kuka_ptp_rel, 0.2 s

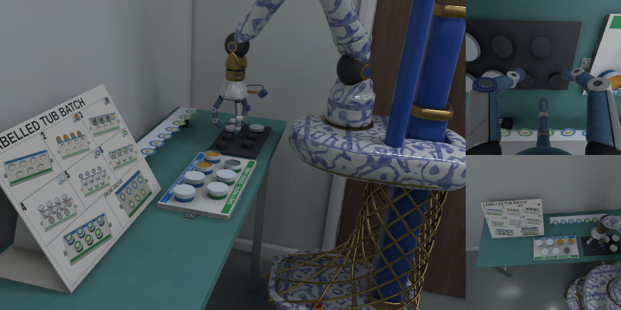R joints -35 24 -31 127 23 34 -70, 413 49 74, 0 1 -100, 55 84 1, 66, tips 0 -41 147, 35 20 147, -35 20 147. Torso joints 500. Base. Camera 192 1422 578, 14 -91 -40, -98 -18 6

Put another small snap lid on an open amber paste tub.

PTP_REL {A1 7.75, A2 0.69, A3 0.18, A4 -0.83, A5 0.34, A6 0.25, A7 -7.68}
GRIP(65.7)
